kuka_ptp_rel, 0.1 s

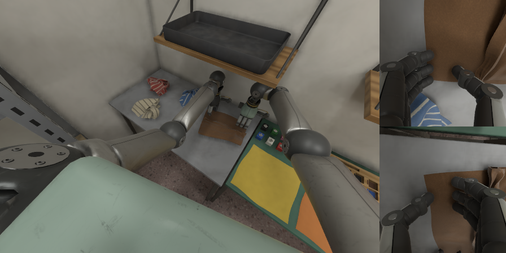R joints 63 -6 -13 22 -60 -80 -103, 686 -68 17, -1 1 -100, -99 10 2, 27, tips 0 -23 144, 23 22 146, 0 22 146, -23 22 146. L joints 45 -7 -8 52 2 -96 8, 700 127 19, 3 0 -100, -100 0 -3, 28, tips 0 23 145, 23 -22 147, 0 -22 146, -23 -22 147. Torso joints 680. Base. Head 23 54. Camera 121 28 656, 53 22 -81, 39 -92 0

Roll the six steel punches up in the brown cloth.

R: PTP_REL {A1 -0.01, A2 0.00, A3 0.02, A4 0.04, A5 -0.10, A6 -0.05, A7 0.09}
R: GRIP(17.8)
R: SET_thumb({thumb_x 0.0, thumb_y 2.3, thumb_z -1.1})
R: SET_index({index_x 0.0, index_y -1.1, index_z 0.0})
R: SET_ring({ring_x 0.0, ring_y -1.1, ring_z 0.0})
L: PTP_REL {A1 -0.02, A2 0.01, A3 0.01, A4 0.06, A5 0.00, A6 -0.04, A7 -0.01}
L: GRIP(28.2)
